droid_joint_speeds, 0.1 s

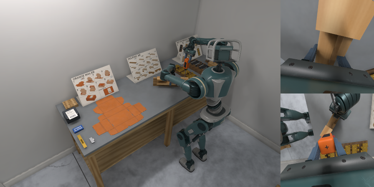R joints 117 37 -95 99 -62 89 148, 433 -110 333, 0 18 -98, 100 8 1, 42. L joints 86 9 -104 69 -89 74 -70, 518 12 62, 1 -2 -100, 76 -65 2, 58. Torso joints 416. Base. Camera -639 1243 1278, 63 -45 -64, -59 -81 -2

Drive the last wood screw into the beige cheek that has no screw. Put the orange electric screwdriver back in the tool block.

[0.00, 0.02, 0.00, 0.02, -0.01, -0.01, 0.00, 0.71, 0.00, 0.00, 0.00, 0.00, 0.00, 0.00, 0.00, 0.84, 0.000, 0.000, 0.000, 0.00]
